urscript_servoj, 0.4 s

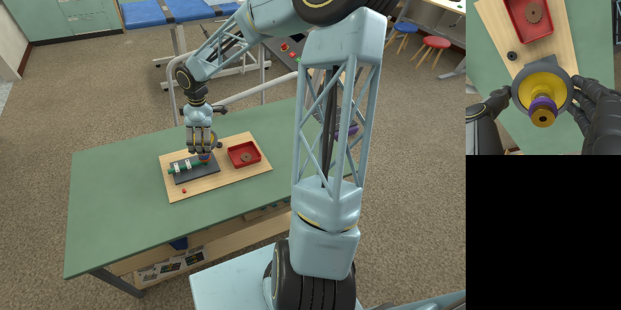R joints 28 30 44 113 -28 47 -128, 644 76 981, 1 1 -100, -94 35 0, 115, tips 0 -71 176, 30 60 178, 0 67 178, -30 58 178. Torso joints 483. Base. Head -20 50. Camera 12 177 1630, 60 -22 -77, -34 -94 0
servoj([0.4823, 0.5242, 0.7649, 1.9743, -0.4819, 0.8252, -2.2299])
rq_move(63)
set_thumb([0.000, -0.071, 0.176])
set_index([0.030, 0.060, 0.178])
set_middle([0.000, 0.067, 0.178])
set_ring([-0.030, 0.058, 0.178])
set_torso([0.483])
set_base([0.000, 0.000, 0.0000])
set_head([-0.3490, 0.8740])

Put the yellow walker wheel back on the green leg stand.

servoj([0.4357, 0.5889, 0.7061, 1.9990, -0.5498, 0.7445, -2.1774])
rq_move(88)
set_thumb([0.000, -0.053, 0.177])
set_index([0.030, 0.050, 0.178])
set_middle([0.000, 0.060, 0.178])
set_ring([-0.030, 0.049, 0.178])
set_base([0.000, 0.000, 0.0001])
set_head([-0.3479, 0.8740])
